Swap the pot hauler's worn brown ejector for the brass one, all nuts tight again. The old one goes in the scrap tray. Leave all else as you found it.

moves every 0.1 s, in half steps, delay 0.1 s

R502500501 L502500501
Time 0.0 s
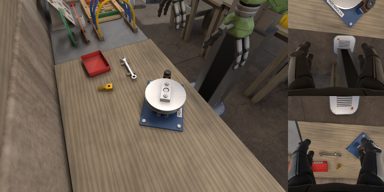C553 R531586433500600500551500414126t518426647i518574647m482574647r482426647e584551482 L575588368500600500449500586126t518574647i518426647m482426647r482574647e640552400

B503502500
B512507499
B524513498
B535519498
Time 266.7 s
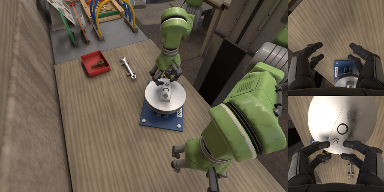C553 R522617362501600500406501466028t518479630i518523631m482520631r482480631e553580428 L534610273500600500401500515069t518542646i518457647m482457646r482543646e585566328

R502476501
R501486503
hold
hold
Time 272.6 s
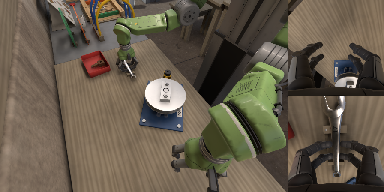C553 R473652417500600500590500543017t518484631i518517630m482515631r482485631e548577432 L534610273500600500401500515069t518542646i518457647m482457646r482543646e585566328

Rt500505496i500486494m500489493r500511493
Rt500508495i500485492m500486492r500515491
R502494501i500488494r500514493
R502488501r500513493
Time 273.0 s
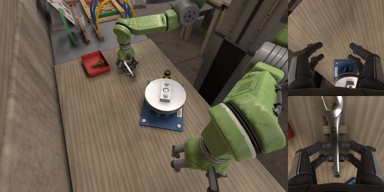C553 R474652417500600500590500543013t518485629i518513629m482514629r482486630e548577432 L534610273500600500401500515069t518542646i518457647m482457646r482543646e585566328

R502480501
R502474501i500488494
R502476501
R502482501
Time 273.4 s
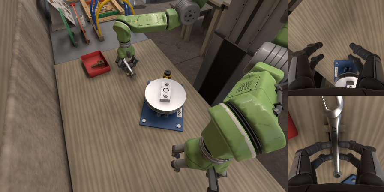C553 R474648417500600500590500543013t518485629i518513629m482514629r482486630e549576432 L534610273500600500401500515069t518542646i518457647m482457646r482543646e585566328

hold
hold
hold
R500486500
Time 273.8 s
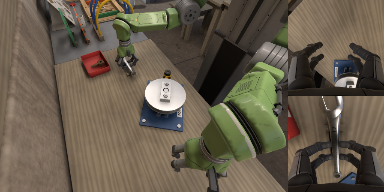C553 R474647417500600500590500543013t518485629i518513629m482514629r482486630e549576432 L534610273500600500401500515069t518542646i518457647m482457646r482543646e585566328

R502472496500498500500
R507454481500488500500
R514440462503474499500
R522432437503458499500
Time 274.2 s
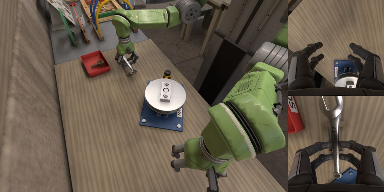C553 R475636411500600501584500555013t518485629i518513629m482514629r482486630e550574432 L534610273500600500401500515069t518542646i518457647m482457646r482543646e585566328

R528432418501448498500
R531432408502442496500
R530434405502438496500
R531442403500434496500
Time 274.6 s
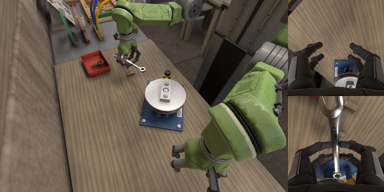C553 R481624394500600503558498582013t518485629i518513629m482514629r482486630e548570429 L534610273500600500401500515069t518542646i518457647m482457646r482543646e585566328

R533450398501432494500
R535458395501432494500
R536466393498430495500
R535474390498428495500
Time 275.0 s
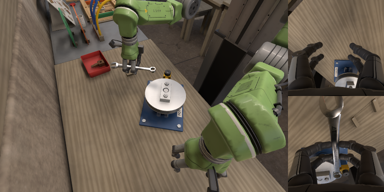C553 R489615369503600505503495600013t518485629i518513629m482514629r482486630e542564421 L534610273500600500401500515069t518542646i518457647m482457646r482543646e585566328

R535482390499426493500
R536490388499426493500
R536496388497426492500i500488493m500488494r500513494
R538498389496428494500
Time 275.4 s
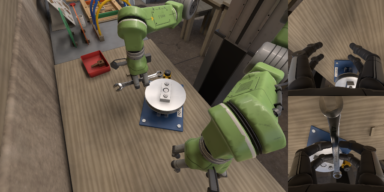C553 R496613345505600507451496587013t518485629i518513629m482514629r482486630e536559406 L534610273500600500401500515069t518542646i518457647m482457646r482543646e585566328

R535502395496432494500
R528510413496442494500
R520518438496458496500
R512522468496476498500
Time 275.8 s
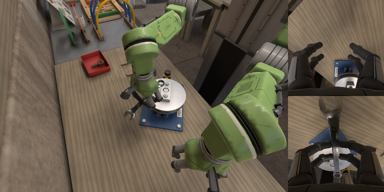C553 R502616328506599509422499562013t518485629i518513629m482514629r482486630e534554392 L534610273500600500401500515069t518542646i518457647m482457646r482543646e585566328

R504520491
R499512502
hold
R501498503498500499500
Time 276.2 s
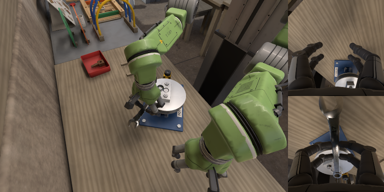C553 R502618327506600508421499561013t518485629i518513629m482514629r482486630e534555391 L534610273500600500401500515069t518542646i518457647m482457646r482543646e585566328

R501498503
hold
hold
hold
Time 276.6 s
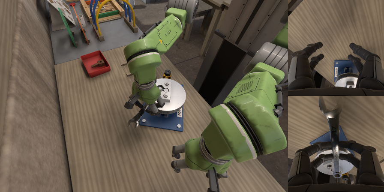C553 R502618327506600508421500561013t518485629i518513629m482514629r482486630e534555391 L534610273500600500401500515069t518542646i518457647m482457646r482543646e585566328

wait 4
R500498504
hold
hold
hold
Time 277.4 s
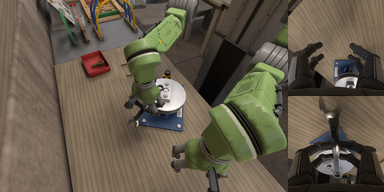C553 R502618327506600508421500561013t518485629i518513629m482514629r482486630e534555391 L534610273500600500401500515069t518542646i518457647m482457646r482543646e585566328

R508500497
R514504489500502500500
R522506482502504501500
R523508480
R518510487500502500500
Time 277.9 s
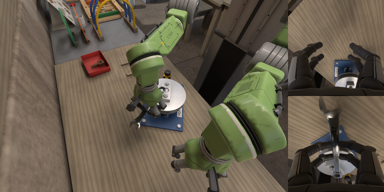C553 R505620324506599509422499562013t518485629i518513629m482514629r482486630e534555388 L534610273500600500401500515069t518542646i518457647m482457646r482543646e585566328

R511512496
R504510500
R501508503
R500504504
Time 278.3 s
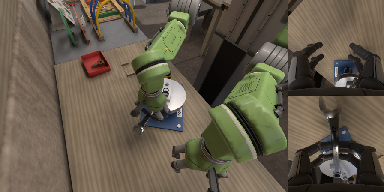C553 R507623322506599509422499563013t518485629i518513629m482514629r482486630e535555388 L534610273500600500401500515069t518542646i518457647m482457646r482543646e585566328

R502500505
R504500506
R504500506
R504498506t501507496i500487492m500488495
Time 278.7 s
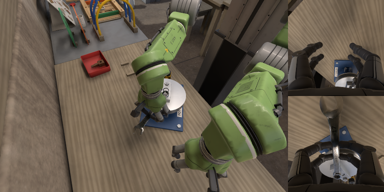C553 R507623323506599509422499563013t518485629i518513629m482514629r482486630e535556388 L534610273500600500401500515069t518542646i518457647m482457646r482543646e585566328

R505498507
R505496507496500503500
R502494505493500505500
R500490504490500506500
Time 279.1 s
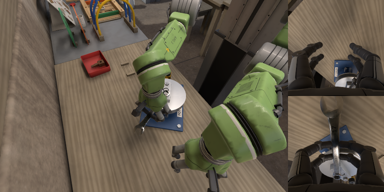C553 R507623323505600507422499563013t519485630i518513629m482514629r482486630e536557390 L534610273500600500401500515069t518542646i518457647m482457646r482543646e585566328

R499490502489500508500
R499492502489500508500
R499492502490500506500
R498494499
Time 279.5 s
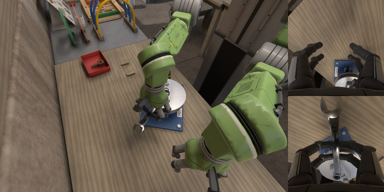C553 R507621323500600500422500563013t519485630i518513629m482514629r482486630e538559394 L534610273500600500401500515069t518542646i518457647m482457646r482543646e585566328

hold
R500498500499500502500
hold
hold
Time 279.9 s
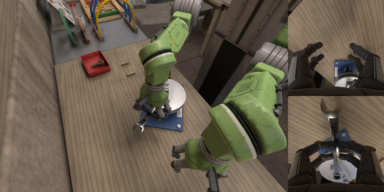C553 R507621323499600499422500563012t519485629i518513629m482514630r482486630e538559394 L534610273500600500401500515069t518542646i518457647m482457646r482543646e585566328

hold
R500492504
R501484503
R508472497504500497500
R515466492507500495500
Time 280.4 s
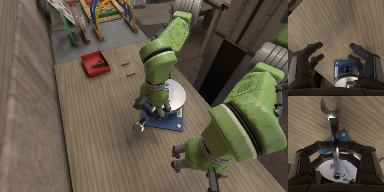C553 R507618322499600500422500563012t519485629i518513629m482514630r482486630e538558394 L534610273500600500401500515069t518542646i518457647m482457646r482543646e585566328

R525480486511500492500
R530500481513500491500
R523512485511500492500
R512514495
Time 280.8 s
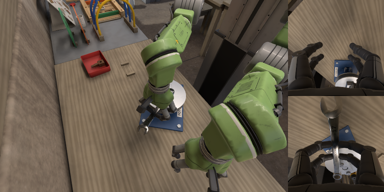C553 R512617319505600508422499563012t519485629i518513629m482514630r482486630e537554386 L534610273500600500401500515069t518542646i518457647m482457646r482543646e585566328

R505510503
hold
hold
R501498503
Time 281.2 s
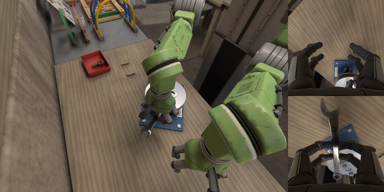C553 R513618319506599509422499563012t519485629i518513629m482514630r482486630e537554386 L534610273500600500401500515069t518542646i518457647m482457646r482543646e585566328

hold
hold
hold
hold
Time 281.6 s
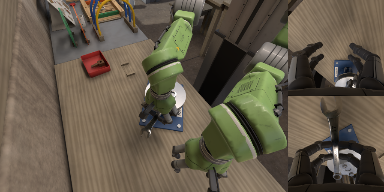C553 R513619319506599508422499563012t519485629i518513629m482514630r482486630e537554386 L534610273500600500401500515069t518542646i518457647m482457646r482543646e585566328

hold
R494500508i500488493r500514492
R482502513497500501500
R476506517495500502500
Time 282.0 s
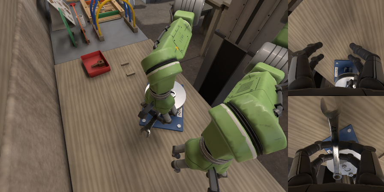C553 R511619320506600508422500563012t519485629i518513629m482514630r482486630e537555387 L534610273500600500401500515069t518542646i518457647m482457646r482543646e585566328

R472508520494498504500
R479510516
R488510510499500502500
R496510504
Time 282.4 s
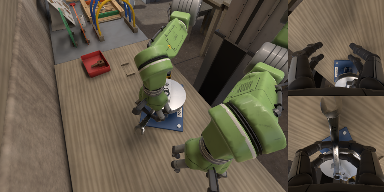C553 R507622322504600505422500562012t519485629i518513629m482514630r482486630e536557390 L534610273500600500401500515069t518542646i518457647m482457646r482543646e585566328

R501508503
R503504504
hold
R502500505
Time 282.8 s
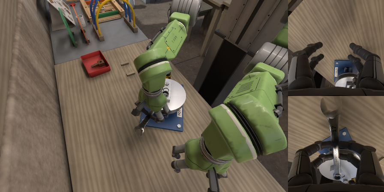C553 R507623322504600505422500563012t519485629i518513629m482514630r482486630e536557390 L534610273500600500401500515069t518542646i518457647m482457646r482543646e585566328

R504500506
R505498507
R505498507497500501500
R504496506496500503500
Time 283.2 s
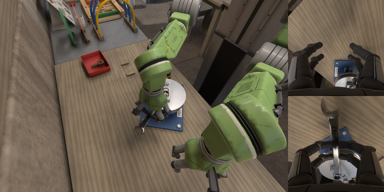C553 R507623323504600505422500563012t519485629i518513629m482514630r482486630e536558391 L534610273500600500401500515069t518542646i518457647m482457646r482543646e585566328

R503494508493500505500
R504492506490500506500
R502492505490500506500
R502490505492500507500
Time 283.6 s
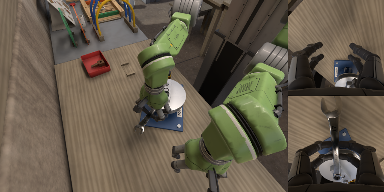C553 R507621323499600499422500563012t519485629i518513629m482514630r482486630e538560394 L534610273500600500401500515069t518542646i518457647m482457646r482543646e585566328

R501490503492500507500
R501496503493500505500
R499498502
Ri501488493m501488493r501513492
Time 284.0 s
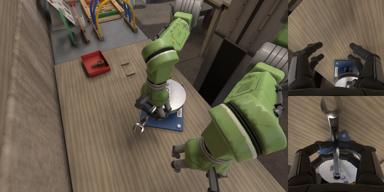C553 R507621322496600495422500563012t519485629i518513629m482514630r482486630e540561397 L534610273500600500401500515069t518542646i518457647m482457646r482543646e585566328

Ri501488493m501488493r501513492
Rt499507496i501488493m501488493r501513492
Ri501488494m501488494r501513493
Rt500508495i501486492m501486492r501516491
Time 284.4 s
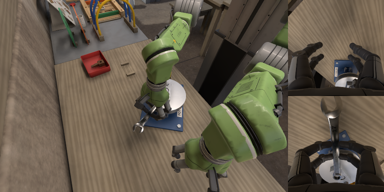C553 R507621322496600495422500563012t518485629i518513629m482514630r482486630e540561397 L534610273500600500401500515069t518542646i518457647m482457646r482543646e585566328

R496498507500506500500t500511493i501482488m501482489r501520487
R492496512500516500500i501481487m501481488r501521486
R487496518500526500500i501481488m501481489r501520487
R482498522500532500500i501481488m501481489r501520487
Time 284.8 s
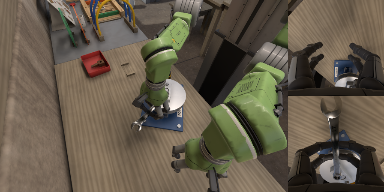C553 R505621324496600496430500571012t518485629i518513629m482513630r482486630e539562398 L534610273500600500401500515069t518542646i518457647m482457646r482543646e585566328

R482498527500536500500
R484496528500536500500
R486498529500536500500
R487498529500536500500
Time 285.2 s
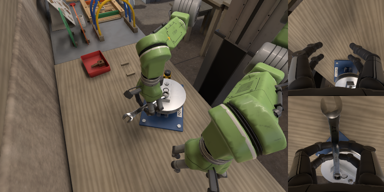C553 R500621330495600497455500589012t518485629i518513629m482513630r482486630e539563400 L534610273500600500401500515069t518542646i518457647m482457646r482543646e585566328

R488498532500536500500
R490498533500536500500
R492498534502536501500
R495498533503534499500
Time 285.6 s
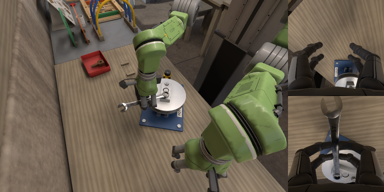C553 R498620336494600499480500598012t518485629i518512629m482513630r482486630e539565404 L534610273500600500401500515069t518542646i518457647m482457646r482543646e585566328

R498498535501534498500
R499498538500534500500
R500500540502534501500
R504500540502532501500t501512494i501482488m501482488r501521486
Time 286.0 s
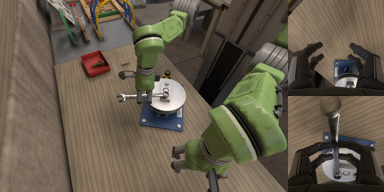C553 R498620342493600501506500600012t518484629i518511629m482512630r482485630e541566408 L534610273500600500401500515069t518542646i518457647m482457646r482543646e585566328

R504500536501526498500
R505500530501520498500
Ri501483488m501483489r501522486
hold
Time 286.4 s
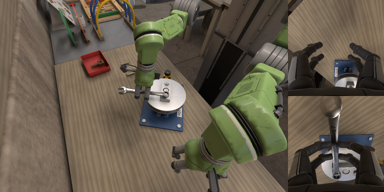C553 R498620345494600501517500599012t518484629i518511629m482512630r482485630e542567411 L534610273500600500401500515069t518542646i518457647m482457646r482543646e585566328

hold
R502500510
R500502504500496500500
R501502498500490500500
R499500493500488500500i501483487m501483489r501522485
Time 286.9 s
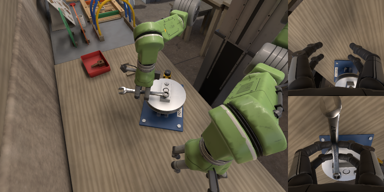C553 R498620344494600501514500599012t519484629i518512629m482512630r482485630e541567410 L534610273500600500401500515069t518542646i518457647m482457646r482543646e585566328

R499498493499492497500i501482487m501483489r501522485
R498498495i501482487m501483489r501522485
R501498498499498493500i501482487m501483489r501522485
R500496500499498488500
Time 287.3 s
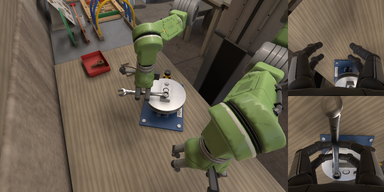C553 R498621343497600501510500599012t519485629i518512629m482513630r482486630e540566408 L534610273500600500401500515069t518542646i518457647m482457646r482543646e585566328

R500496500499498488500i501482488m501482489r501521486
R502496501498500490500i501482487m501482489r501522486
Ri501482487m501482489r501522486
Ri501482488m501482489r501522486
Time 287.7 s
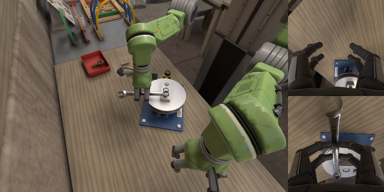C553 R498620343504600500510500600012t519485629i518512629m482513630r482486630e538565407 L534610273500600500401500515069t518542646i518457647m482457646r482543646e585566328

Ri501482488m501482489r501522486
Ri501482487m501482489r501522486
R501498503t500511494i501483488m501483490r501520487
R501494503t500510494i501484489m501485491r501519488
R501488503t500509495i501485490m501486492r501517489
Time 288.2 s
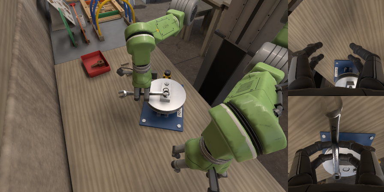C553 R498620343504600500510500600012t519485629i518512629m482513630r482485630e538565407 L534610273500600500401500515069t518542646i518457647m482457646r482543646e585566328

R501478507t500508496i501486491m501487493r501517490
R503472513500502500500i501487491m501488493r501516490
R505472530499506497500t500507496i501487492m501488493r501515491
R507480544499510497500i501488492m502488493r501515491
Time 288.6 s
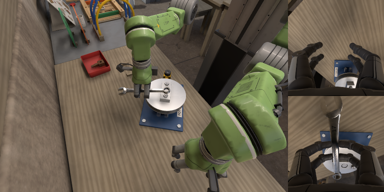C553 R499615345504600500512500599012t518485629i518512629m482513630r482486630e539564409 L534610273500600500401500515069t518542646i518457647m482457646r482543646e585566328

R509498549499510497500t500507497i501488493m502488494r501515491
R507514544501508498500i501488493m502488494r501515491
R505520530i502488493m502488494r502515491
R503516513501502498500i502488492m502488493r502515491
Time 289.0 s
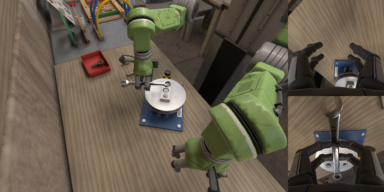C553 R500617354505600499518500598012t518485630i518512629m482513630r482486630e542566416 L534610273500600500401500515069t518542646i518457647m482457646r482543646e585566328

R501510503i502488492m502488493r502515491
Rt500506497i502488493m502488494r502515492
Ri502488493m502488494r502514492
Ri502489493m502489493r502514491
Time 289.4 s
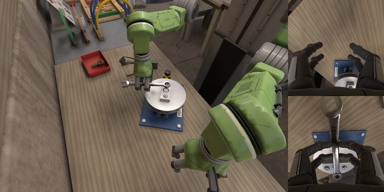C553 R500618354506600499518499598012t518485630i518512629m482513630r482486630e542567416 L534610273500600500401500515069t518542646i518457647m482457646r482543646e585566328

Ri502489493m502489493r502515491
Ri502489493m502488493r502515491
Ri502489493m502488494r502514491
Ri502489493m502488494r502514491
Ri502489493m502489494r502514491
Ri502489493m502488494r502514491
Ri502489493m502488494r502514492
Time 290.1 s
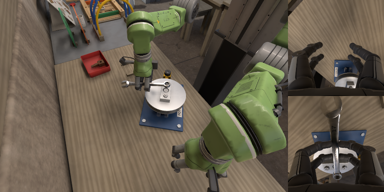C553 R500618354506600499518500598012t518485630i518512629m482513630r482486630e542567416 L534610273500600500401500515069t518542646i518457647m482457646r482543646e585566328

Ri502489493m502488494r502514492
R502498505i502489493m502488494r502514492
R503500513i502489493m502488494r502514492
R503504521499502502500i502489493m502488494r502514492
R504508531499504502500i502489493m502488494r502514492
R504508536i502489493m502488494r502514492
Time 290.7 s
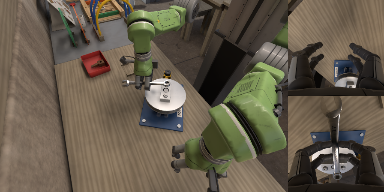C553 R500619358505600499519500598012t518485630i518512629m482513630r482486630e544568419 L534610273500600500401500515069t518542646i518457647m482457646r482543646e585566328

R504510529500502500500i502489493m502488494r502514492
R503512517i502489493m502488494r502514492
R502512505i502489493m502488494r502514492
R501510503i502489493m502488493r502514491
